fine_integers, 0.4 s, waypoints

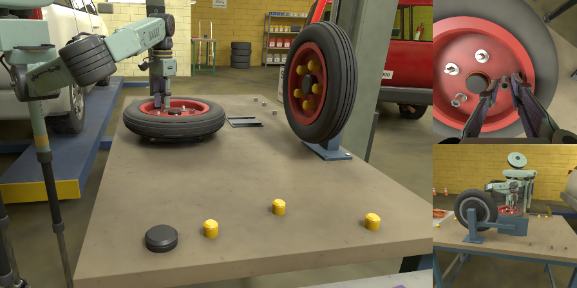R 573 150 102, 0 1 -100, -77 64 1, 25. Base. Camera 885 -872 357, -12 93 -35, 99 14 3
57281,15039,10174,13348,-28426,-96,2451,0,0,0

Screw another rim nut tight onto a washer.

57283,15047,10166,13358,-28416,-96,1255,-1,-21,-1
